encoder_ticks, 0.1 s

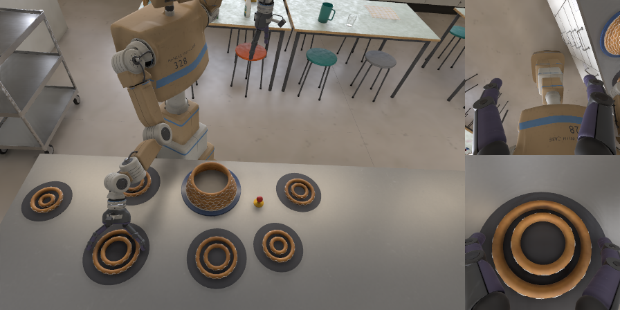R joints 32 10 76 87 16 -56 47, 304 -774 18, 37 -65 -67, -87 -49 -1, 126, tips 0 -93 134, 0 92 135. L joints 155 -15 -146 63 -41 86 -95, 399 70 412, 1 0 -100, 0 -100 0, 126, tips 0 75 146, 0 -74 147. Torso joints 578. Base. Camera 762 -926 994, -25 59 -77, 88 47 8
2413,2156,2913,3033,2232,1414,2580,126,0,-93,134,0,92,135,3812,1872,385,2760,1578,3030,973,126,0,75,146,0,-74,147,578,0,0,2048

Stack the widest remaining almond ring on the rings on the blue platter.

2414,2156,2923,3021,2220,1427,2583,126,0,-80,143,0,80,144,3812,1872,385,2760,1578,3030,973,126,0,75,146,0,-74,147,578,0,0,2048
